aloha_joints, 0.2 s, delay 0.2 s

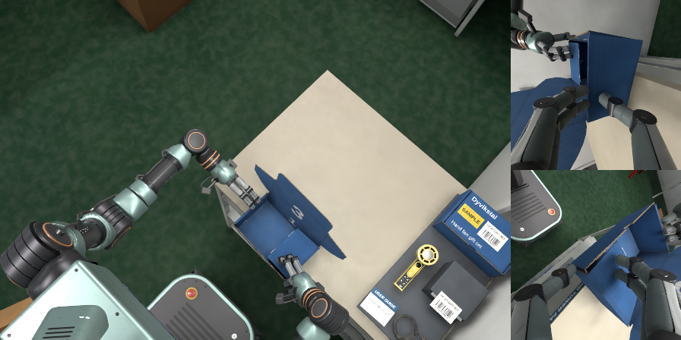R joints -6 1 111 37 -97 -49, 400 -105 893, 9 59 -81, 52 66 54, 56, tips 0 -37 145, 12 36 146, -12 35 147. L joints 13 10 70 78 -90 -99, 480 100 894, 1 -93 -38, 3 38 -93, 13, tips 0 13 145, 12 -17 147, -12 -17 147. Torso joints 801. Base. Camera 267 -115 2234, 21 19 -96, 69 -73 0
[0.221, 0.174, 1.226, 1.355, -1.566, -1.733, 0.10, 0.000, 0.013, 0.145, 0.012, -0.017, 0.147, -0.012, -0.017, 0.147, -0.101, 0.020, 1.934, 0.652, -1.690, -0.856, 0.44, 0.000, -0.037, 0.145, 0.012, 0.036, 0.146, -0.012, 0.035, 0.147, 0.801, 0.000, 0.000, 0.000]

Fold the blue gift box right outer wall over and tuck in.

[0.220, 0.172, 1.214, 1.329, -1.564, -1.734, 0.00, 0.000, 0.015, 0.146, 0.012, 0.003, 0.139, -0.012, -0.006, 0.144, -0.093, 0.011, 1.931, 0.632, -1.698, -0.869, 0.43, 0.000, -0.036, 0.145, 0.012, 0.035, 0.146, -0.012, 0.035, 0.146, 0.800, 0.000, 0.000, 0.000]
